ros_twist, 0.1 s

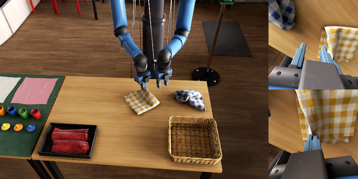R 388 2 71, 0 8 -100, 73 -68 -6, 3. L 401 120 124, 0 0 -100, 57 -82 0, 40. Base. Camera 1449 165 1156, -68 -15 -72, -18 98 -3

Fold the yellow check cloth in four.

right_twist: {linear: {x: 0.070, y: -0.036, z: 0.044}, angular: {x: 0.17, y: 0.03, z: 0.00}}
right_gripper: {position: 0.002}
left_twist: {linear: {x: -0.028, y: -0.054, z: -0.019}, angular: {x: 0.00, y: 0.00, z: 0.20}}
left_gripper: {position: 0.041}
cmd_vel: {linear: {x: 0.000, y: 0.000}, angular: {z: 0.00}}
